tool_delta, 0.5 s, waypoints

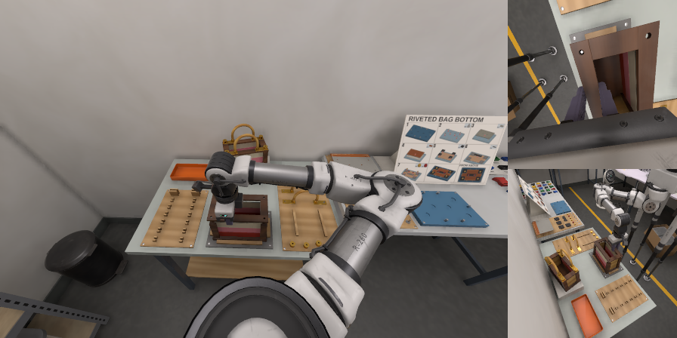R -78 517 303, 0 100 1, 3 -1 100, 23. Base. Camera 665, 0 70 72, 100 0 0

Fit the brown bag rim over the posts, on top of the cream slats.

R500500514500500500477 B500500500
